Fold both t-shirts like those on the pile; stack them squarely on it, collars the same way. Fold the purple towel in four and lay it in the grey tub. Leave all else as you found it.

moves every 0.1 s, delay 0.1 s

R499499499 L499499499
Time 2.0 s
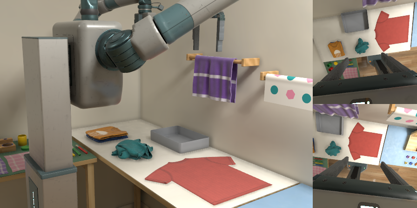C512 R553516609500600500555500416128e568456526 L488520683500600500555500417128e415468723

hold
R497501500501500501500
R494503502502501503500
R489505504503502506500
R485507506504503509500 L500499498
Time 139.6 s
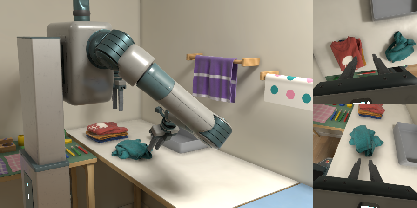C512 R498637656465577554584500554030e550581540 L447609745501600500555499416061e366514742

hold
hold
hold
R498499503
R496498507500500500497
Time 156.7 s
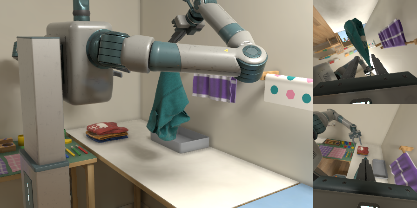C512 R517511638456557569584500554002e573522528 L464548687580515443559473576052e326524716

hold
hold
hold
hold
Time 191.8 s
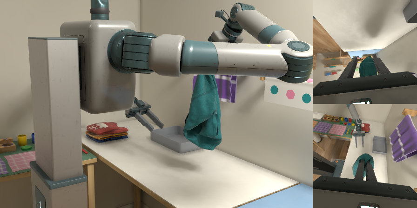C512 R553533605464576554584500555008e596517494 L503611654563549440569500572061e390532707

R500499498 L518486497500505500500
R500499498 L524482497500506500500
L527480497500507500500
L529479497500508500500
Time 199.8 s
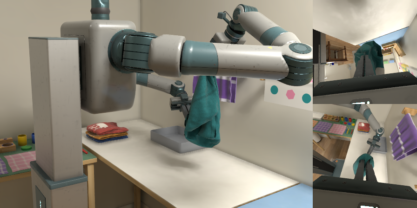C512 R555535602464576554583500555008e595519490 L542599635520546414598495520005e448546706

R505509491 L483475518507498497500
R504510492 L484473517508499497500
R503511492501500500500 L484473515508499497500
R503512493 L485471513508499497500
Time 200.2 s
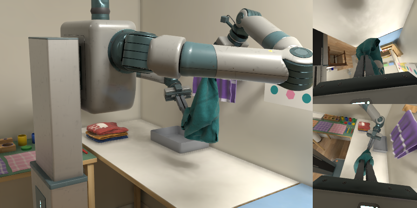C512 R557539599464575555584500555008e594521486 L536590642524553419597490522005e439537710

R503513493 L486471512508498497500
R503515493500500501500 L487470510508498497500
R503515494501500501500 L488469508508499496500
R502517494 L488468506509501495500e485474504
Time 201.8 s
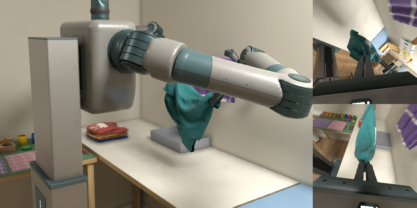C512 R558568593461571559584500555008e587537471 L522546648535576446591458500005e420508714

R495524500502500501500 L499467491508513493500e513482499
R495524501502500502500 L501468489508513493500
R495524501503500502500 L503468488508514493500
R494524502 L504469485507514493500
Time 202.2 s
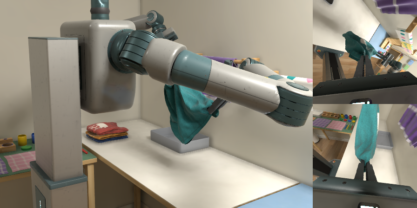C512 R556577594460568561583500555008e585542468 L522535645534579448586451482005e423501714

R493524503503501501500 L506469484507513493500
R493524504502501501500 L507470483507513493500
R493523504502501501500 L508471482507512493500
R494518504502500501500 L507476484506511494500
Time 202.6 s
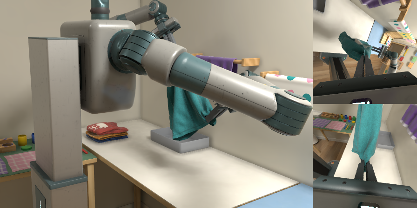C512 R554586595459566563584500555008e583548467 L525524640532580450577447464005e431496713

R495514503 L506482488505508496500
L503489493503505498500
R497503500 L500494496
hold
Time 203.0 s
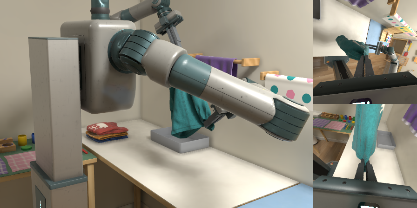C512 R553591596458564564584500555008e581551468 L527519636531582452571446454005e438491711

hold
hold
hold
hold
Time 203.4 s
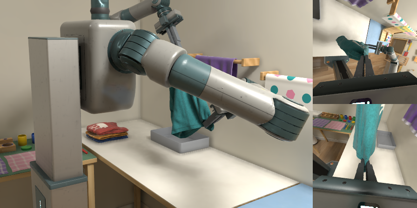C512 R553591596458565564584500555008e581552468 L527518636531582452571446454005e438491711

R500499500
hold
R499499501
hold
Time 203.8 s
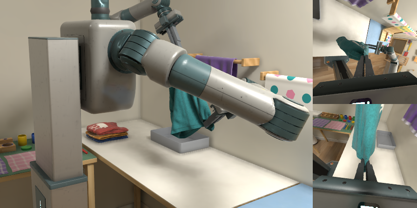C512 R553591596458565564584500555008e581552468 L527518636531582452571446454005e438491711

hold
hold
hold
R500499498 L499499499501502498500
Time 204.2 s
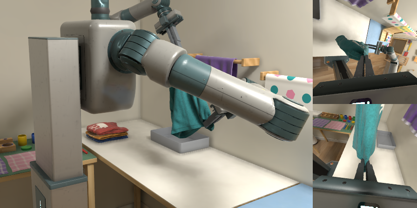C512 R553591596458565564584500555008e581552468 L527518636531582451571446454005e438491711

R500499498500500500505 L499498499502505496500
R501499497 L500498499503509494500
R501498496501500500512 L500497498504511493500
R502498495 L500497498505513493500
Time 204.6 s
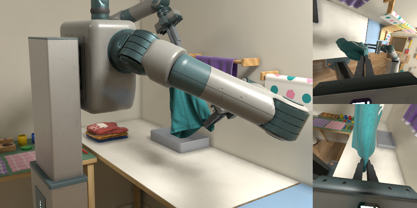C512 R553591596458565564584500555022e581552468 L527518636532581451565444448005e438492711

R502497495500500500509 L500496498506513492500
R502497494 L500497498506514492500e505500499
R502497494500500500509 L500497498506514492500
R502497494 L500497498505514492500
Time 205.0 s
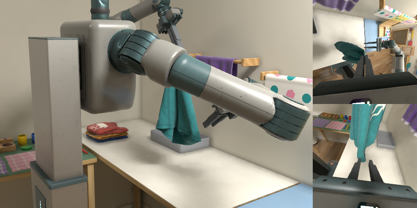C512 R554590594458564564584500555040e581551466 L528517635532582452550443435005e439492711

R502497494501500500508 L500496497505513492500
R502497494 L500497497505513492500
R502497493500500500509 L500497497505513492500
R502497493 L500498497506513492500
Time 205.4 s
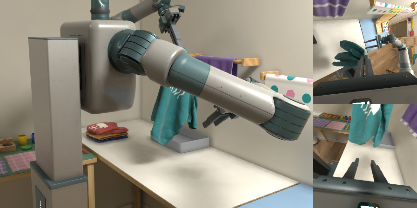C512 R555589592458564565584500555057e580550464 L528516635532582452533443425005e441493711

R503497493500500500504 L500497498506513492500
R503497493 L500497498505514492500
R503497492 L500498498505514492500
R503497492501501500500 L500498497505514492500
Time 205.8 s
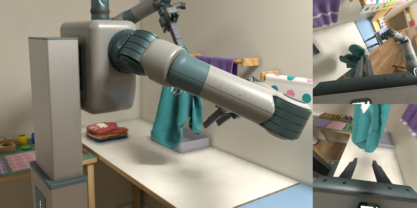C512 R557589590458564565584500555060e580549462 L528516634531582452515446417005e443494711

R503496491 L500497497505513491500
R503496491501502501500 L500497496505513492500
R503496490501502501500 L500498497505514492500
R503497490501502501500 L500498497506514492500
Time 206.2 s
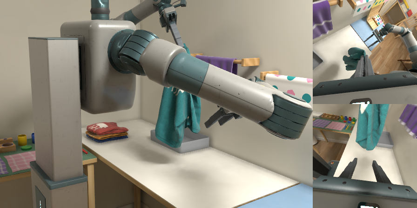C512 R558588587459563566585500553060e578547458 L529515633532582452496450413005e444495711

R503497490502501501500e496493489 L501498497506514492500e505501499
R503496489502501501500 L501498497505513492500
R503496488 L501497497505513492500
R502495488501502500500 L500498497505513492500
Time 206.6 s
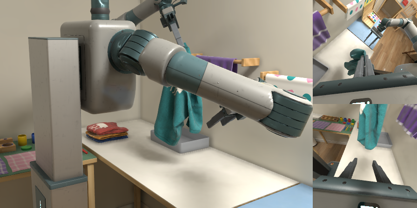C512 R560587583459561568586500552060e577545453 L530515632531582452476457413005e446495710

R503496488501502500500 L500497497505514492500
R503496488501502501500 L500498496505514492500
R503496487501502501500 L500498496505514492500
R503495487 L501499497506513492500
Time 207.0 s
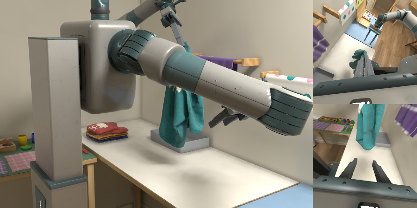C512 R561585579460560569587500550060e574542449 L530514631531582451458466416005e448497710

R503495486501501501500 L501498497505513492500
R503495486502501501500 L500497497505513492500
R503496486502502501500 L500498496505514492500
R503495485 L500498496505514492500
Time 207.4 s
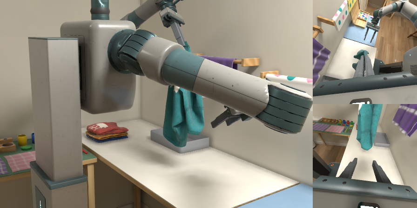C512 R563584574461559571588500548060e572540444 L531514630531582452442476422005e451498710

R503495485501502500500 L501498496505514491500
R504495484 L501498497505513491500
R504495485501502501500 L501499497506513492500
R504495484 L500498497506513492500
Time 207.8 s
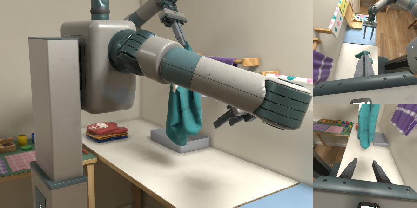C512 R564583569462558573589500546060e569536438 L532514629532581451428487432005e453499709

R503495484502502501500 L501498496505513492500e506500498
R503496486 L500498497504511493500
R502496490 L500499497503509495500
R500497494
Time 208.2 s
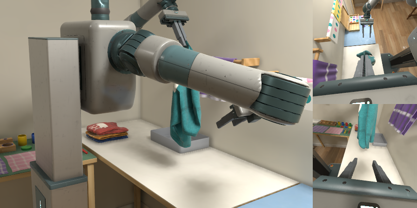C512 R566581563463556574590500544060e565532433 L532513628532582452418498443005e455499709

hold
hold
hold
hold
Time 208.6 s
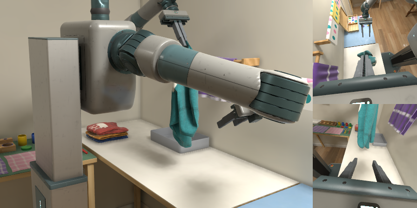C512 R566581562463556574590500544060e564531432 L533513627531582452416500445005e455500708

hold
hold
R498499501 L497499501
hold
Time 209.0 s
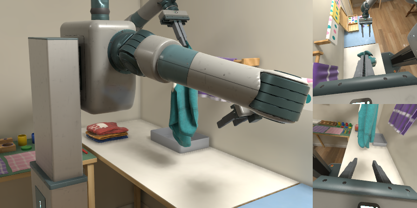C512 R566581562463556574590500544060e564531432 L533513627531582452416499445005e455500708

hold
L498499500
hold
hold
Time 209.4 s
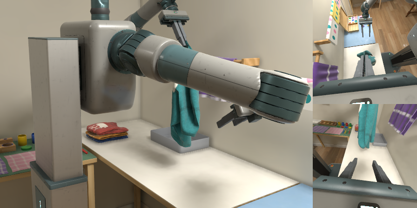C512 R566581563463556574590500544060e564531432 L532513628531582452416499445005e455500709

hold
hold
hold
hold
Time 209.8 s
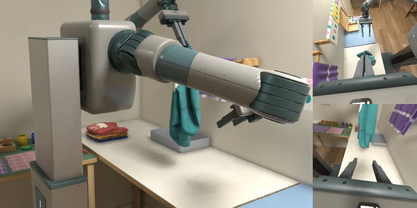C512 R566581563463556574590500544060e564531432 L532513627531582452416499445005e455500709

hold
hold
hold
hold
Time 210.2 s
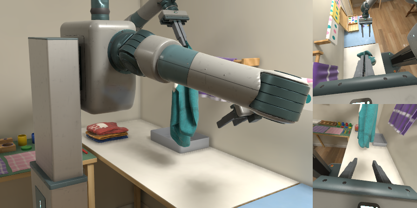C512 R566581563463556574590500544060e564531432 L532513627531582452416499445005e455500709

hold
hold
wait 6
R497499501 L498499500500498499500
R496498503501501501497 L498499500500495499500
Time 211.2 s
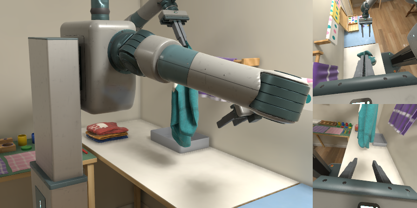C512 R566581563463556574590500544060e564531432 L532513627531582452416499445005e455500709

R494497506502502501500 L498499500500492500500
R492497507503503501500 L498499500500489500500
R491497508503503501500 L499499500500487500500
R491497508503502501500 L498499500500486500500
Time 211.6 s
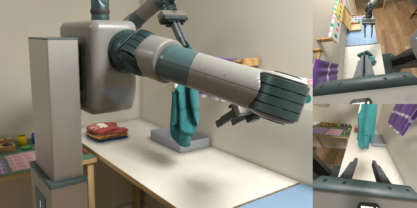C512 R564580564464554576590500543057e564531432 L532513628535582454421500438005e454499709

R491497509503502501500 L498499500500486500500
R492497509503502501497 L498499500500486500500
R491497509503503501500 L499499500500487499500
R491496509503503501500 L499499500500487499500
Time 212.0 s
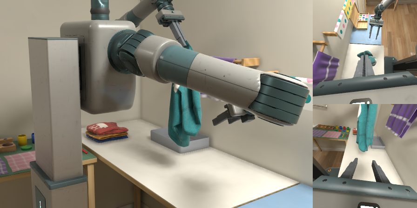C512 R562580567465551579592500540054e564533432 L532513627542582461433500426005e451496709

R491497509502503501500 L498499500500487500500
R491496509503503501500 L498499500500486500500
R491497509 L498499500500486500500
R491497508503502501497 L499499500500486500500
